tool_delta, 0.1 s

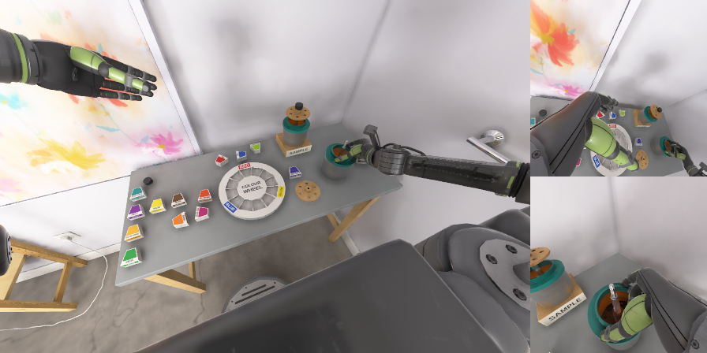R 302 489 492, -52 74 42, 63 -1 78, 59, tips 15 -5 124, 14 94 126, 6 45 63, -10 43 56, -22 41 51. L -230 163 353, 85 48 22, 40 -31 -86, 96, tips 15 12 123, 21 -106 124, 4 -106 125, -13 -107 122, -28 -104 102. Base. Camera 608, 0 80 61, 100 0 0

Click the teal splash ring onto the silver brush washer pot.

R494500506500500500485t501529501i501474500m500500500r500500500l500500500 L500500500500500500500 B500500500
